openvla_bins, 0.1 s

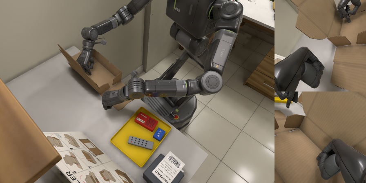R -278 -110 1085, 9 72 68, -43 65 -63, 0, tips 21 44 80, 17 50 125, 6 43 74, -10 40 66, -22 39 60. L -132 66 919, -14 56 82, 98 17 5, 0, tips 21 -44 81, 18 -47 124, 6 -43 74, -10 -40 66, -22 -39 60. Base. Camera 1664, 1 -58 -81

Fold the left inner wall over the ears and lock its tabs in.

128 128 128 128 128 128 0 128 128 128 128 128 128 128 128 128 128 128 128 128 128 128 129 131 134 128 128 128 0 128 128 128 128 128 128 128 128 128 128 128 128 128 128 128 128 128 128
